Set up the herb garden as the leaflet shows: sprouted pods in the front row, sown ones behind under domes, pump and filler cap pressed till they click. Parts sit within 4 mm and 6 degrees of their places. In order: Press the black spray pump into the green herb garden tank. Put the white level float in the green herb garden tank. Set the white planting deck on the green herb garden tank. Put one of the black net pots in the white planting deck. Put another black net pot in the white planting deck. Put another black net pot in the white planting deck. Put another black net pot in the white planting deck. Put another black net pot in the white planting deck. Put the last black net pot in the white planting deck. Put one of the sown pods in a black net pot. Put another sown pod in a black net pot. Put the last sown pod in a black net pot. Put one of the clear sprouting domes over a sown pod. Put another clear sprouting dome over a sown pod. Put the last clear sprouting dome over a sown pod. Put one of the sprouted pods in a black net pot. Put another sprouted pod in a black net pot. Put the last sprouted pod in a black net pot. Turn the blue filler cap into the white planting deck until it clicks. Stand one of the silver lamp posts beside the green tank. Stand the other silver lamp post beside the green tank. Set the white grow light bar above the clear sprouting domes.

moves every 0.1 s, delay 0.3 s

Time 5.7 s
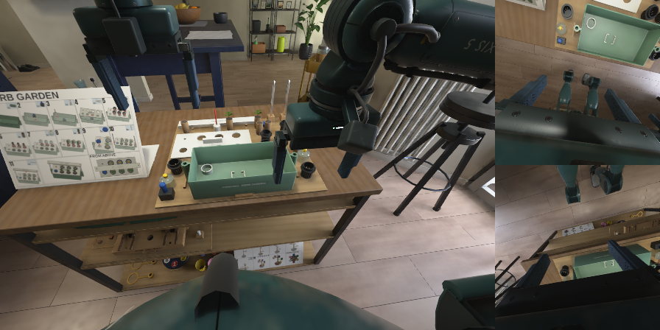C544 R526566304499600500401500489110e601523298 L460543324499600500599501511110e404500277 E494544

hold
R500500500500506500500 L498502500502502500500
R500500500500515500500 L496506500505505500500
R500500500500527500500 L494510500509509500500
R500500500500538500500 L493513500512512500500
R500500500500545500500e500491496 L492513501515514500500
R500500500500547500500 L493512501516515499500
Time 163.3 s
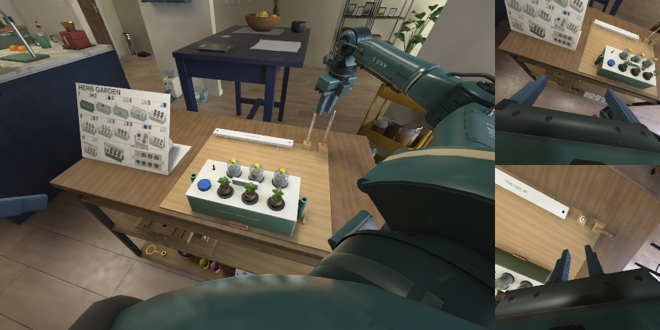C543 R571585403493599514591501540028e593544324 L411562289512571570599500483110e375529182 E465544

R506499505
R502499503
hold
hold
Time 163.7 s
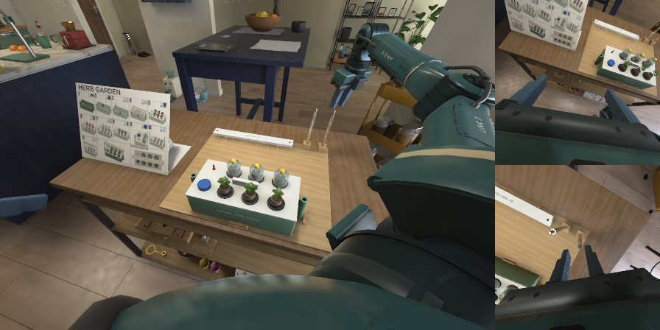C543 R580583409493599515591501540028e589543326 L411561289512571570599500483110e375528182 E465544

hold
hold
R499507499501500501500
R499515499
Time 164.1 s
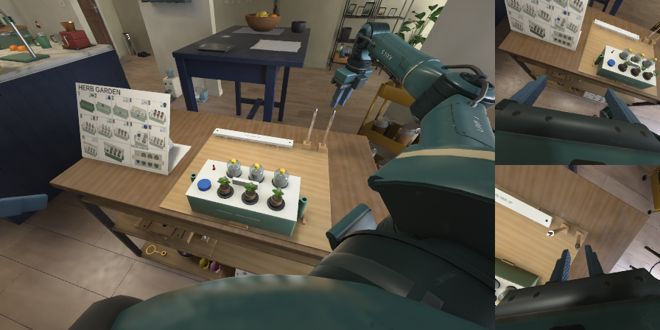C543 R580583409493599516591500540028e589542327 L411561289512571570599500483110e375528182 E465544

R499525499
R499533500
R500538500
R500538500
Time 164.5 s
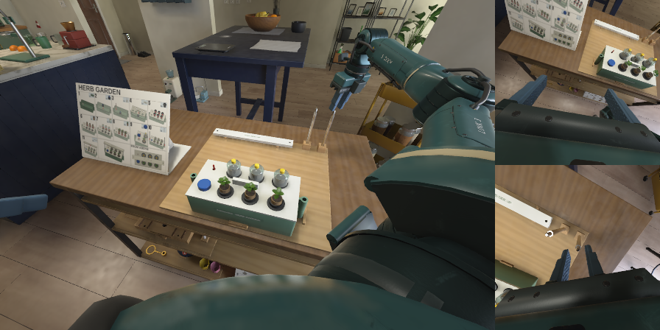C543 R580588409492598517591500540028e591544325 L411561289512571570599500483110e375528182 E465544

R500530500
R499519500500500500472
R500509500
hold
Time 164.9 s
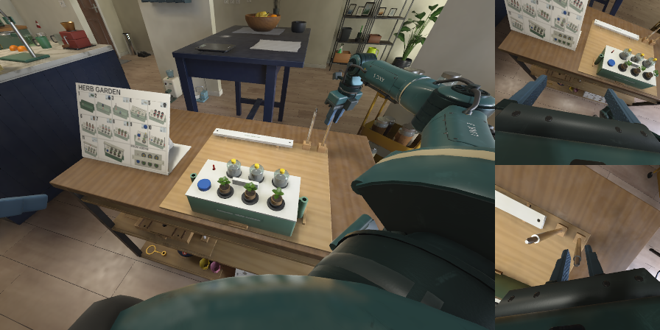C543 R580603409492598516591501540028e591547325 L411561289512571569599500483110e375528182 E465544

hold
hold
hold
R500498499
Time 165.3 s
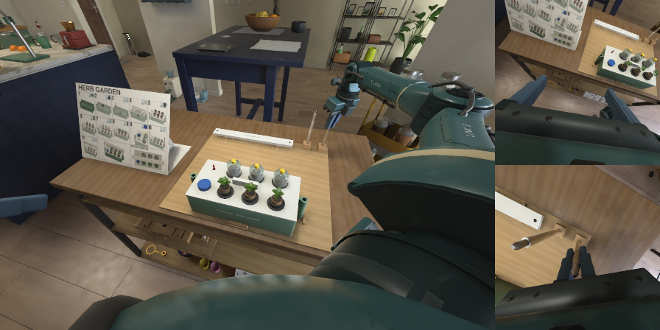C543 R580605409492598516592500540011e591548325 L411561289512571570599500483110e375528182 E465544

R500491499
R500481499
R498470498500499500500
R496462494500497500500
R487460480499491501500
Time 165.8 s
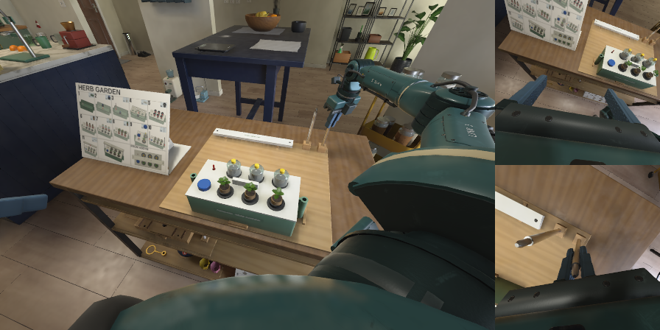C543 R580602409492598517591500540011e591547324 L411561289512571569599500483110e375528182 E465544

R478464466500485500500
R471473455500481500500
R467482450499478500500
R465487447499475500500
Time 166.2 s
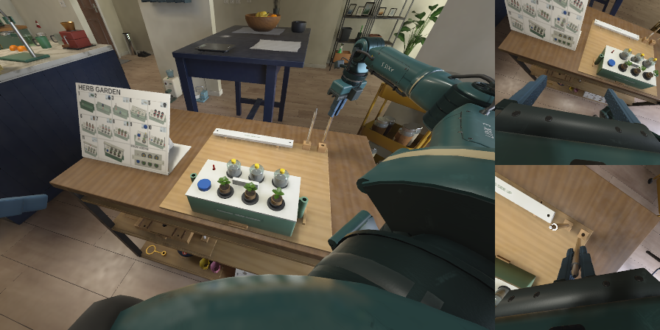C543 R575586401491598516586500551011e597544320 L411561289512571569599500483110e375528182 E465544

R464489446499473500500
R464490446499472501500
R464490445498471501500
R465490446498472500500
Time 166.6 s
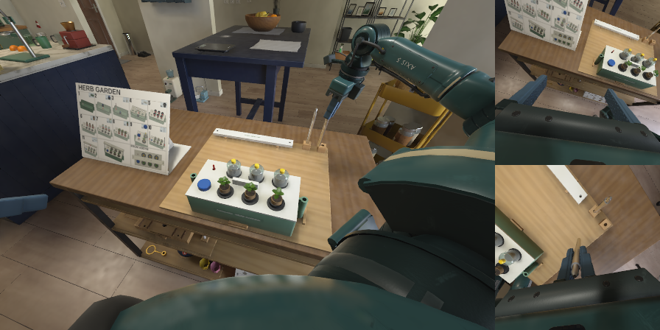C543 R561580380487598513564499577011e606543310 L411561289512571569599500483110e375528182 E465544

R465490446499473500500
R464490446499474500500
R465490447499476500500
R465491448499479501500
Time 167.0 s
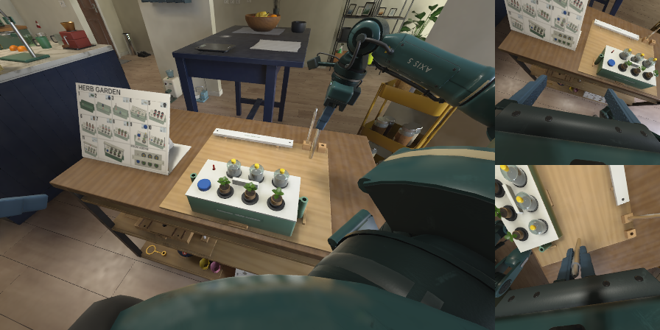C543 R547575358484598506529499596011e609543305 L411561289512571569599500483110e375528182 E465544

R468494450499482501500
R476499462499488500500
R485503477499493500500
R492504489
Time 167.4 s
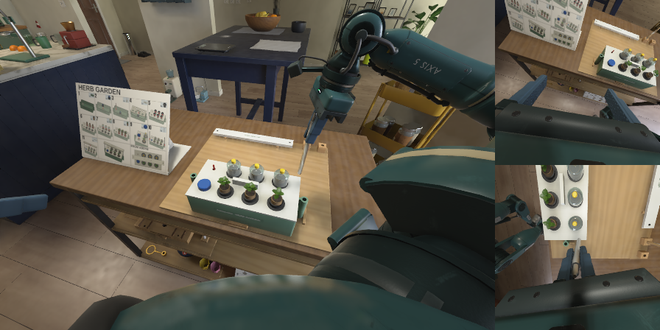C543 R533572337483598501499499600011e608543307 L411561289512571569599500483110e375528182 E465544

R495503494
hold
hold
hold
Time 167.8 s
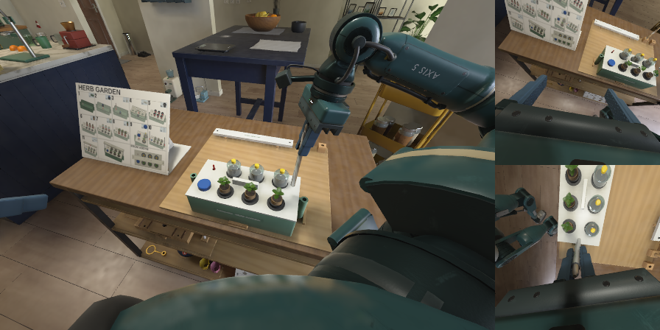C543 R529573330483599499493500600011e606543309 L411561289512571569599500483110e375528182 E465544

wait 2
R505503499
R511507498
R518511496
R522514495
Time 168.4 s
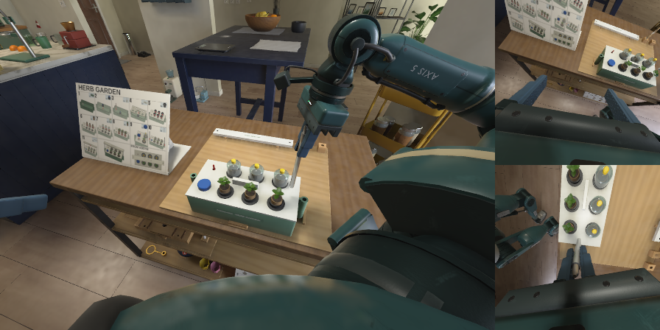C543 R529573330483598499493500600011e607543308 L411561289512571570599500483110e375528182 E465544

R521517495499500501500
R516517496
R509515498
R503512499
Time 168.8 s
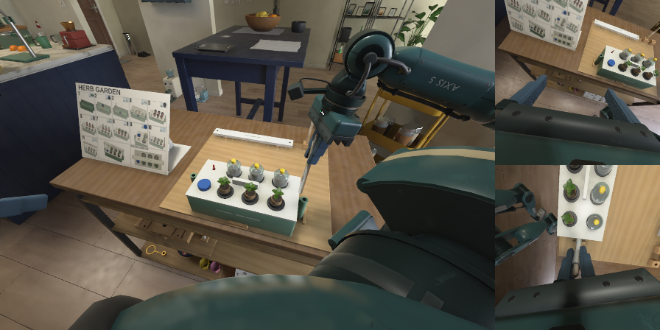C543 R537579328482598499493500600011e613542297 L411561289512571570599500483110e375528182 E465544

R500510500
R499508500
R500505499
R500502499
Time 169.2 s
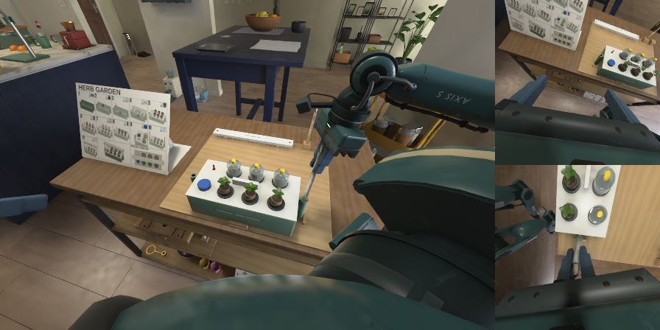C543 R539585328482598499493500600011e615541293 L411561289512571570599500483110e375528182 E465544

hold
hold
hold
R499505499
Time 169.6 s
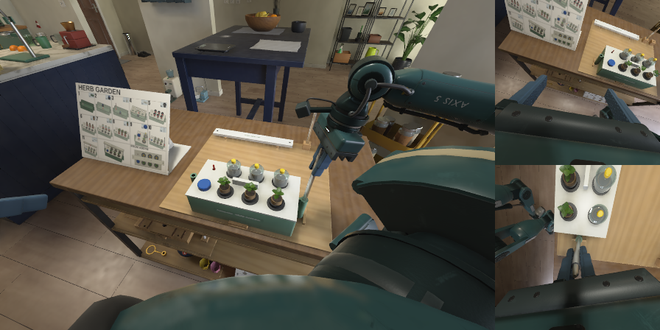C543 R539586328482598499493500600011e615541292 L411561289512571570599500483110e375528182 E465544

R499510499
R499518499
R499522499
R499520499
R499514499499500501511
R499507499
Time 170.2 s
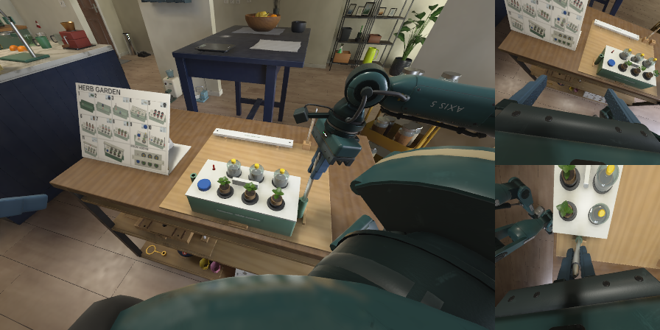C543 R539591328483598499493500600011e615540292 L411561289512571570599500483110e375528182 E465544

hold
hold
R502500500
R508498501
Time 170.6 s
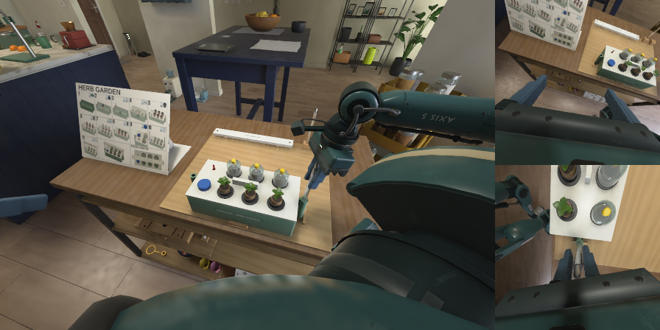C543 R539596328482598499493500600022e615540292 L411561289512571570599500483110e375528182 E465544

R514495501
R520493502e507502480
R522492502e507501478
R520492507500501500500e504500485
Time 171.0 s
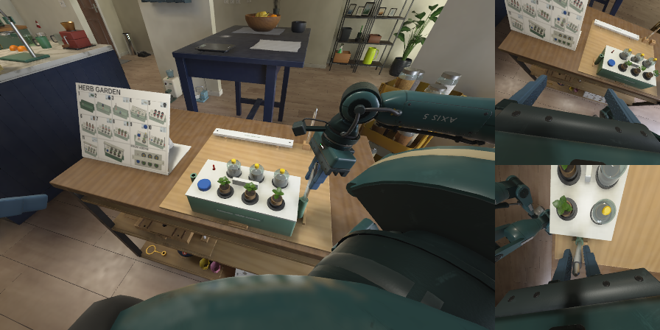C543 R541596328482598498493500600022e616539289 L411561289512571570599500483110e375528182 E465544

R518492513500504499506
R523492526500510498500
R533493537500516497500
R539493545500523496500
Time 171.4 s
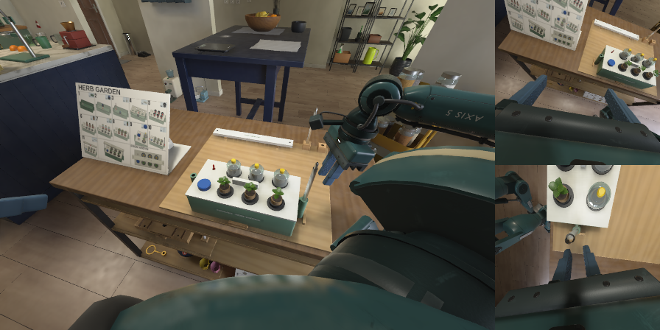C543 R549593329482598499494500600022e618539283 L411561289512571570599500483110e375528182 E465544

R541493546499527495500e497500512
R540494545499529495500e496502515
R540494544499530495500e494502519
R540495542498531495500e493502521
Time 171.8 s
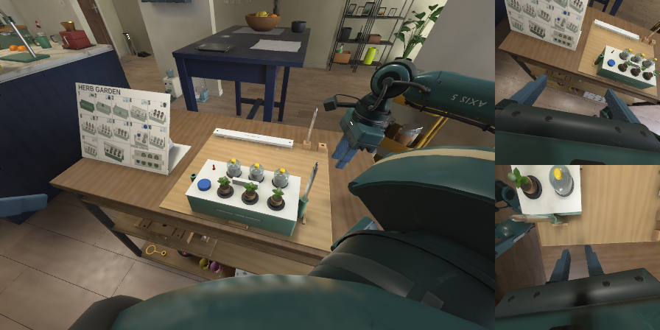C543 R563589345486599502520501598028e617538285 L411561289512571570599500483110e375528182 E465544

R540494543498531495500e491503524
R540494544498530496500e488505529
R540493544498529496500
R540493545498527496500
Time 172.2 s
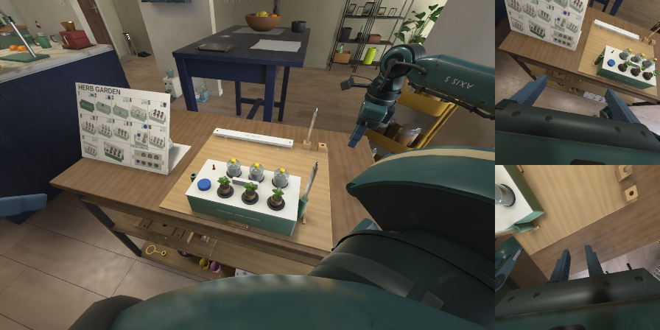C543 R580587363493600503560501580028e614540294 L411561289512571570599500483110e375528182 E465544

R538493543498523497500
R529495533499515498500
R519497522500509498500
R509498511
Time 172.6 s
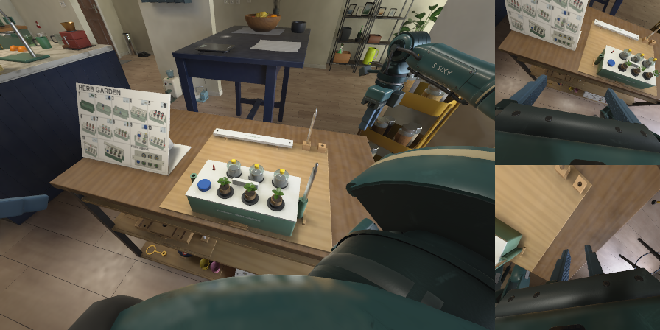C543 R597584381498600501586501551028e606543309 L411562289512571570599500483110e375528182 E465544

R503499504
hold
hold
hold
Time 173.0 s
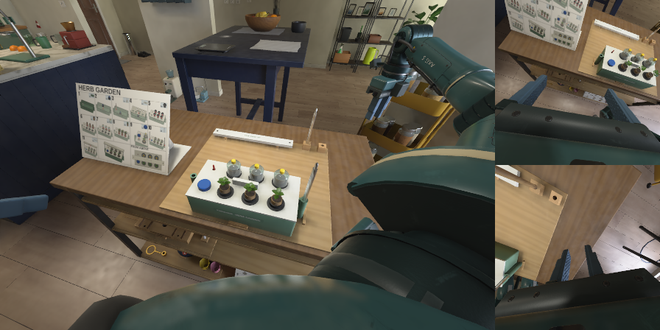C543 R604583388500600500592501540028e602544315 L411562289512571570599500483110e375528182 E465544

hold
B504502500
B513505500
B527510500
B540516500
